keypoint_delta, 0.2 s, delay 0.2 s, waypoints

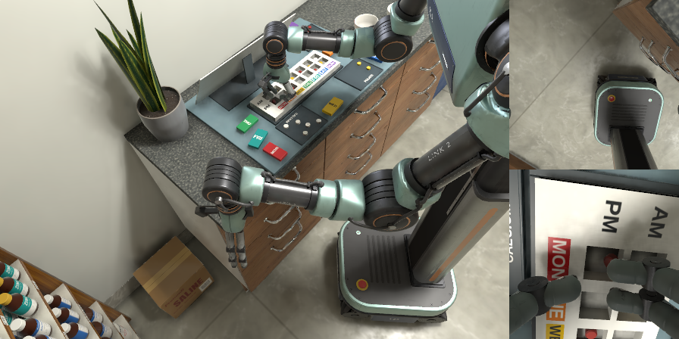R -33 864 880, -5 100 3, -82 -5 57, 17, tips 0 -18 129, 12 17 130, -12 16 130. L -133 794 363, 0 100 0, 9 0 100, 126, tips 0 75 145, 12 -74 147, -12 -74 147. Base. Camera 918, -11 82 56, 99 13 0

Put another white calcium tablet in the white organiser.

R525491467505501499494500499t500500500i500501500m500500500 L499500500 B500500501
